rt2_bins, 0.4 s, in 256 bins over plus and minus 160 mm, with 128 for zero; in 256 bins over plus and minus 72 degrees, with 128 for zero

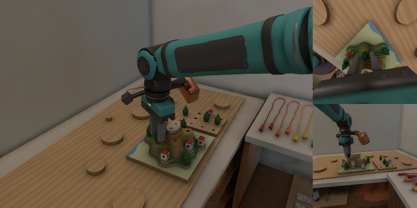R 699 58 55, 0 0 -100, 100 -7 0, 30. Camera 184 407 503, 73 -49 -49, -56 -83 -1

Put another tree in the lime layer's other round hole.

0 145 98 157 128 128 143 186
